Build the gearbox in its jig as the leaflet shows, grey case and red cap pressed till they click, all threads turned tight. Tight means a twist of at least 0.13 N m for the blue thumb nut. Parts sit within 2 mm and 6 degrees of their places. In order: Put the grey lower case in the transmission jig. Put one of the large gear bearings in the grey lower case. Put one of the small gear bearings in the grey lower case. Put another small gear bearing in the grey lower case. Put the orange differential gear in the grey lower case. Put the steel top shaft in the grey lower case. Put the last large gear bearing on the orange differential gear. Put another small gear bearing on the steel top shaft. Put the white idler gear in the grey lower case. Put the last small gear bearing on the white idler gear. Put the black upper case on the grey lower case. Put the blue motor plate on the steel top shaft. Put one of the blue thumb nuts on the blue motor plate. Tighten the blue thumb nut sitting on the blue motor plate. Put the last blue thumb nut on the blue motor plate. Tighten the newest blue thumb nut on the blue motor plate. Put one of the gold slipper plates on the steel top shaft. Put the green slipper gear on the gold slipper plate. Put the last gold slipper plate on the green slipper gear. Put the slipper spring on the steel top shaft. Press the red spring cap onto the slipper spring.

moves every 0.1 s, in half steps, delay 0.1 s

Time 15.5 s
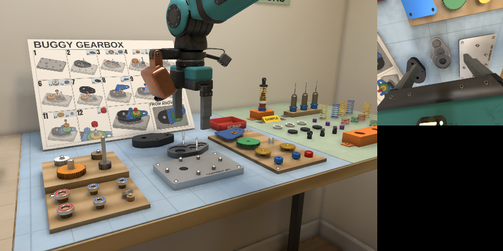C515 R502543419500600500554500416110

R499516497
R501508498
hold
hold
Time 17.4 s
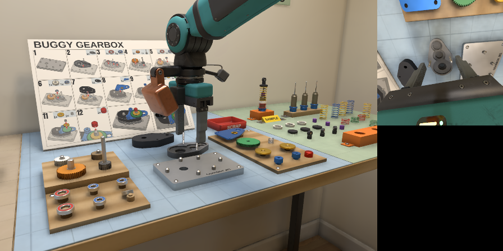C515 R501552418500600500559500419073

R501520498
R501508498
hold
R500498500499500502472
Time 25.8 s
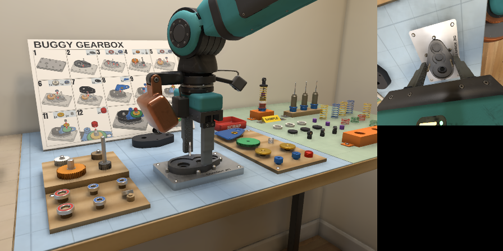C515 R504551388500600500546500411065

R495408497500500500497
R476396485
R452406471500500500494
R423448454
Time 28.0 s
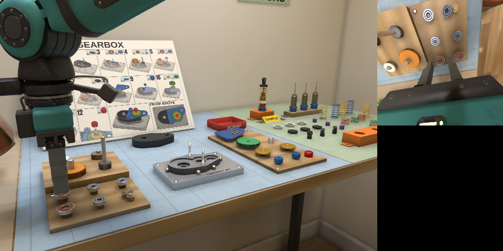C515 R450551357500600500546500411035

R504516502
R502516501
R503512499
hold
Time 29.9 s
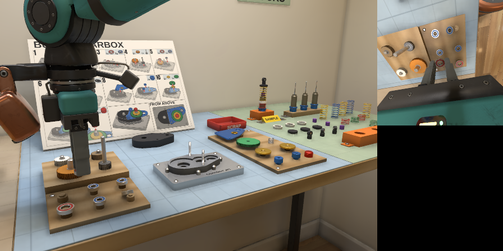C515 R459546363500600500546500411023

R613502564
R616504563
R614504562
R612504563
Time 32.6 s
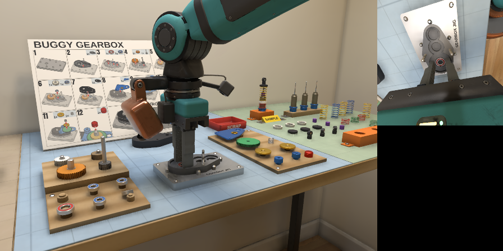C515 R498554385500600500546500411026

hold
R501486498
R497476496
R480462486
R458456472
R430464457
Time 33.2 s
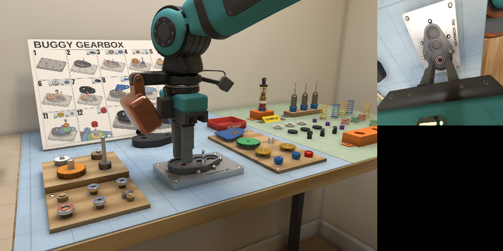C515 R497551384500600500546500411026

R411476446
R399488439
R394492435
R392496434
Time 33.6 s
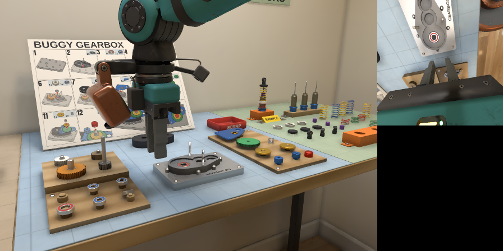C515 R484546377500600500546500411026

R396500435
R409512445
R431522456
R458530472
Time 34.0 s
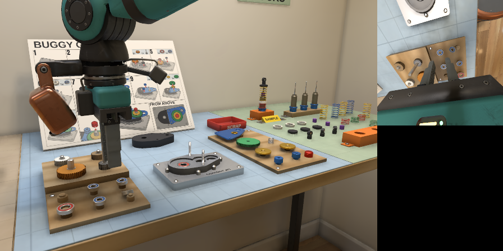C515 R466546366501600501546500411026

R480528485
hold
hold
hold
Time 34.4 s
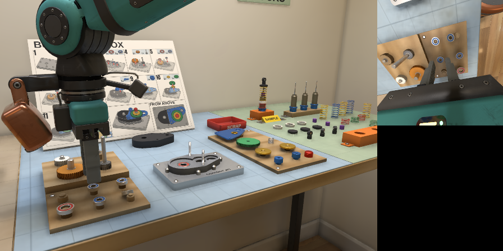C515 R460551363500600500546500411026

R502500501
hold
hold
R503498499
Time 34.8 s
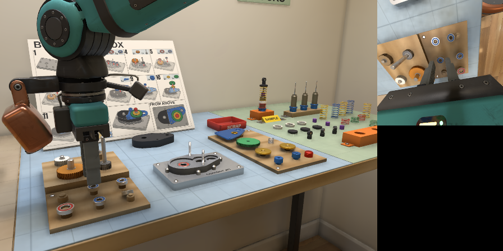C515 R460551363500600500546500411026

hold
R503504499
R503510499
R503516499
R503516499
hold
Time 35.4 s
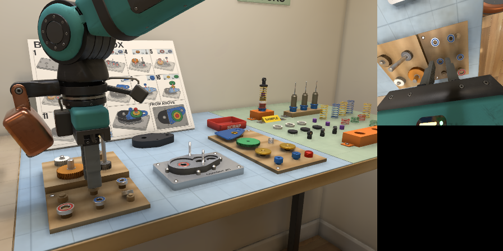C515 R461553363500600500546500411026

hold
hold
R502498501500498500488
hold
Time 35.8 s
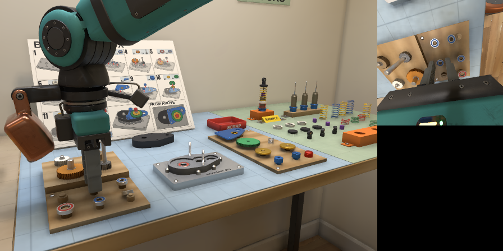C515 R461555363500600500546500411026

hold
hold
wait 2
R503486499
R508472502
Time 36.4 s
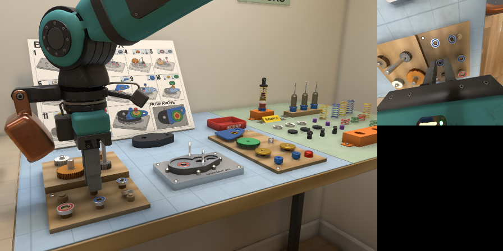C515 R461555363500600500546500411018

R532458517
R559454533
R591464550
R608480561
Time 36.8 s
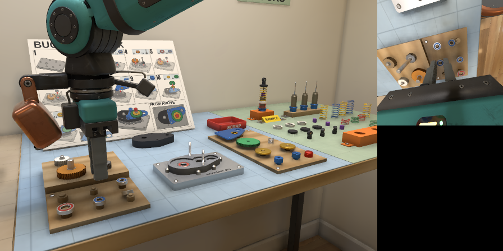C515 R465549365500600500546500411018

R619492567
R624498569
R626498570
R624498569
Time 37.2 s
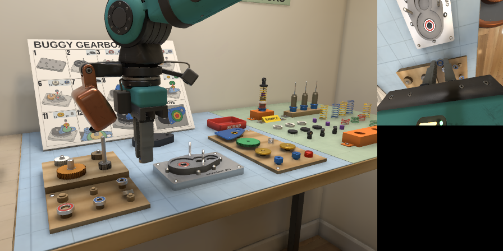C515 R483547376499600499546500411018

R613504564
R597510553
R565518536
R537522519
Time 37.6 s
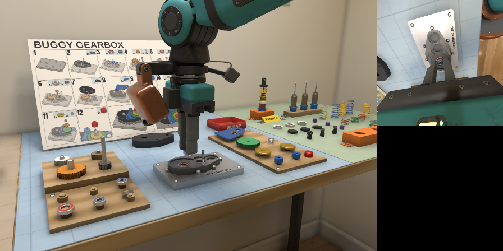C515 R502548387499600499546500411018

R516518508
hold
hold
R501500498
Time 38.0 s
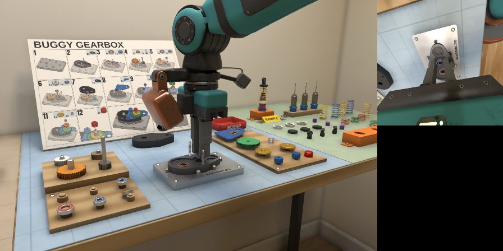C515 R506551389500600500546500411018

hold
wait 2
R501502498
R501504498
R501508498
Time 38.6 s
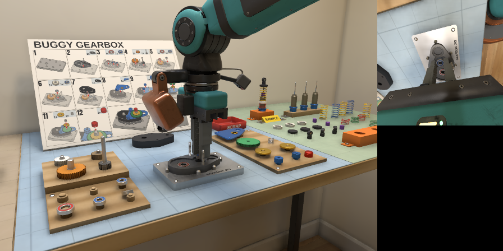C515 R506551389500600500546500411018

R503508499
hold
hold
hold
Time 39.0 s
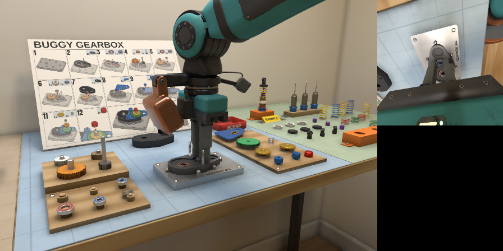C515 R507553389500600500546500411018

R500498500
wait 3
R501498498500502500510
R501498498500502500505
hold
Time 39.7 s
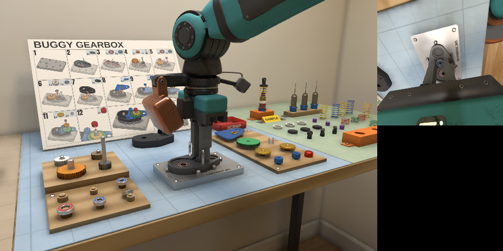C515 R506553389500600500546500411021

hold
hold
hold
R503486499
R503472499
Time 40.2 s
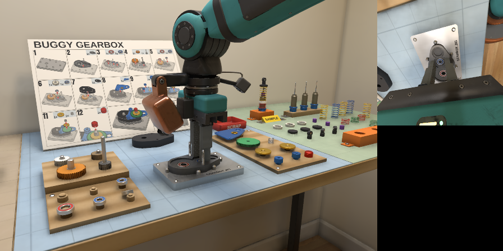C515 R506553389500600500546500411023

R501442498
R498420495
R484406483
R466410465
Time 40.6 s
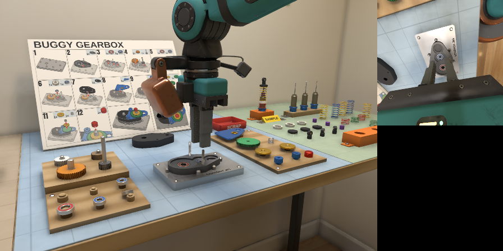C515 R506543389500600500546500411023

R442442443
R423480427500498500503
R410512416
R406526411
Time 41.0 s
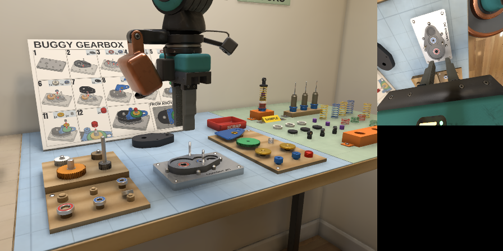C515 R496535380501600500546500411026

R407532409
R408534409
R407536411
R409538412499500502503
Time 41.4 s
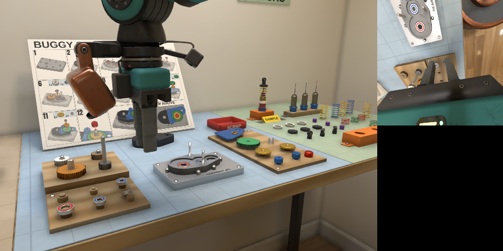C515 R481540365501600501546500411026

R421544423
R439548439
R463544463
R482536482
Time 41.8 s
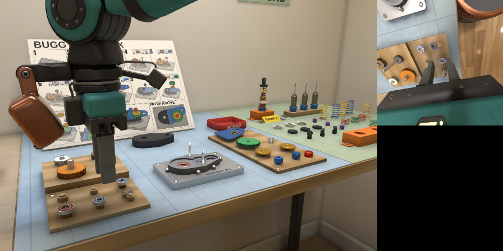C515 R468547353501600501546500411029

R495522493
R501510498
hold
hold
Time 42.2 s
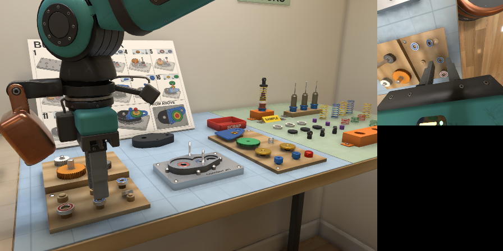C515 R466551352500600500546500411029

hold
R501504498
R501512498
R501516498
R503516499
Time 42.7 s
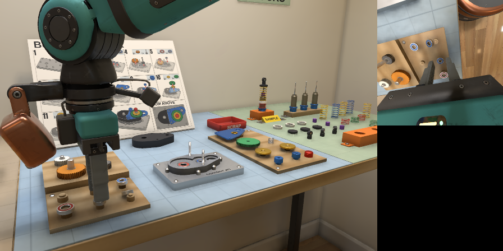C515 R466553352500600500546500411029

R502510501
hold
hold
R503498499500500500486
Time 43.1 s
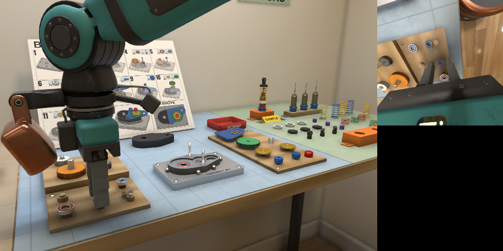C515 R466555352500600500546500411029

hold
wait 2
R500498500500500500496
hold
hold
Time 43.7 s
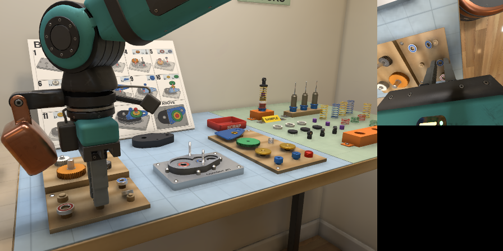C515 R466555352500600500546500411018

R503486499
R507470504
R525450517
R546440537
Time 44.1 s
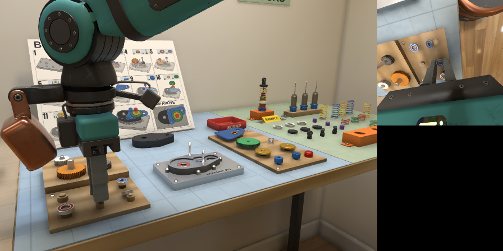C515 R467552352500600500546500411018

R574446561
R592462580
R604478590
R607486594
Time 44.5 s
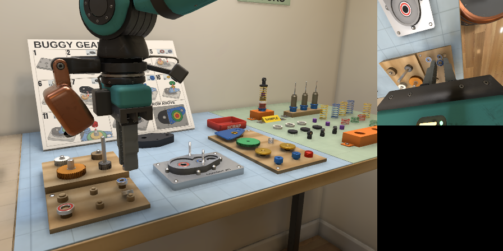C515 R478544362500600500546500411018

R611488594
R610490596
R611492594
R606500591
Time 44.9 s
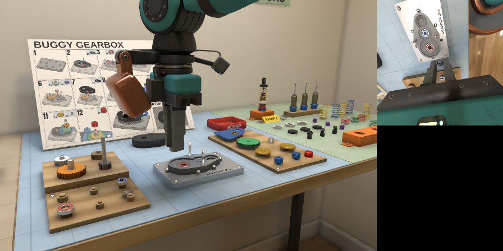C515 R496542378500600499546500411018

R590520579
R570542561
R544550537
R523544516
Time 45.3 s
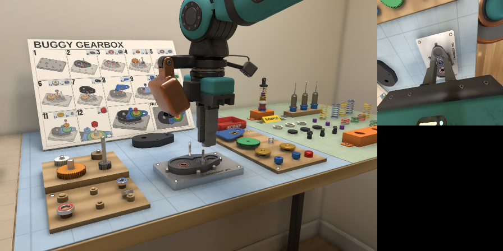C515 R510546391500600500546500411018

R509526505
hold
hold
hold
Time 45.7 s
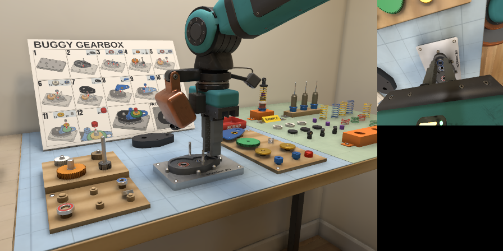C515 R512551392500600500546500411018

hold
R501502498
R501506498
R501508498
R500508500
hold
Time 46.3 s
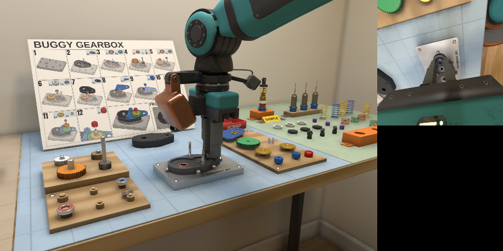C515 R512552392500600500546500411018

hold
hold
hold
R503498499500500500510
R503498499500500500505
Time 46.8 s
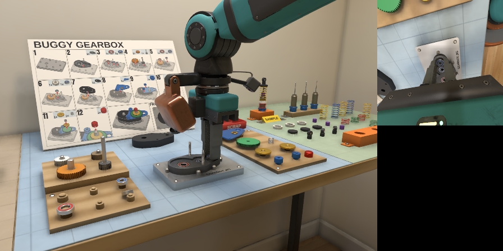C515 R512553392500600500546500411018

hold
R501498498
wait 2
R501486498
R498470499
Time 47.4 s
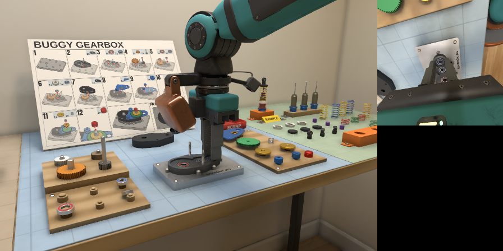C515 R512553392500600500546500411023

R485444494
R467428490
R433432481
R403446474
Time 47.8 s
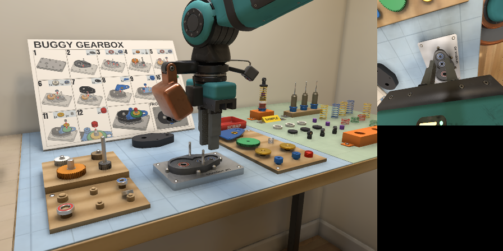C515 R510546392500600500546500411023

R381468469
R372482465
R370488464
R368492463
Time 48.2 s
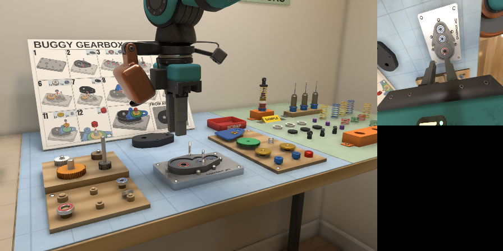C515 R492539387501600500546500411023

R367492465
R367492465
R367494465
R372500465
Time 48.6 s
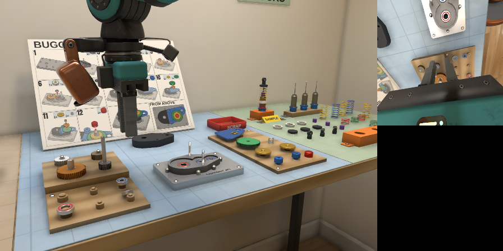C515 R470537381501600500546500411023

R390516469
R413532477
R447538486
R474534493
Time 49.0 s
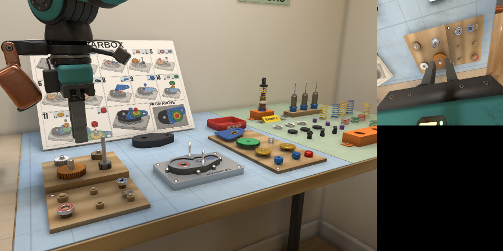C515 R450539376501600500546500411023

R493522496
hold
hold
hold
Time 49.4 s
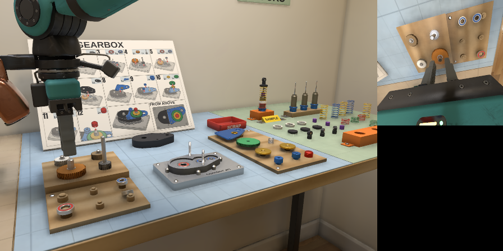C515 R447544375501600500546500411023

hold
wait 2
R504510502
R504524502
R503534499
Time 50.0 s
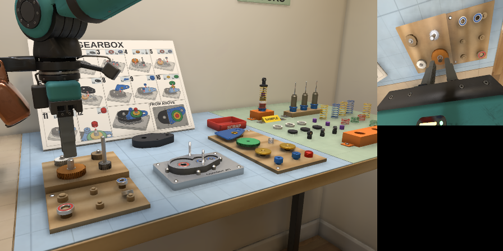C515 R447545375500600500546500411023

R503534499
R503522499
hold
hold
